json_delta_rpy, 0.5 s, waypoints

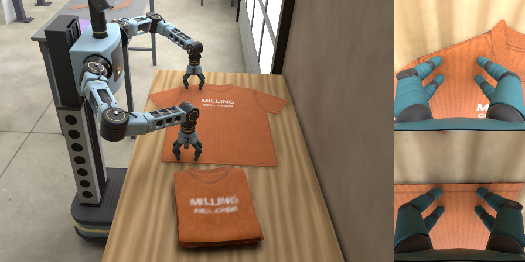R 447 -301 19, 0 0 -100, -100 0 0, 56, tips 19 -36 131, 19 36 131, -19 36 131, -19 -36 131. L 450 296 19, 0 0 -100, 100 -1 0, 56, tips 19 36 131, 19 -36 131, -19 -36 131, -19 36 131. Base. Camera 501 -1464 1018, -1 80 -60, 100 3 3

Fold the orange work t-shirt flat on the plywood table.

{"right": {"position": {"x": 0.0, "y": 0.0, "z": -4.0}, "thumb": {"thumb_x": 0.0, "thumb_y": -0.4, "thumb_z": 0.5}, "index": {"index_x": 0.0, "index_y": 0.3, "index_z": 0.0}, "middle": {"middle_x": 0.0, "middle_y": 0.4, "middle_z": 0.0}, "ring": {"ring_x": 0.0, "ring_y": -0.4, "ring_z": 0.0}}, "left": {"position": {"x": 0.0, "y": 0.0, "z": -4.0}, "rotation": {"roll": 0.0, "pitch": -0.1, "yaw": 0.0}, "grip": 0.51, "thumb": {"thumb_x": 0.0, "thumb_y": 0.2, "thumb_z": 0.0}, "index": {"index_x": 0.0, "index_y": 0.2, "index_z": 0.1}, "middle": {"middle_x": 0.0, "middle_y": 0.3, "middle_z": 0.1}, "ring": {"ring_x": 0.0, "ring_y": -0.1, "ring_z": 0.1}}, "base": {"forward": 0.2, "left": -0.1, "turn_left": 0.0}}
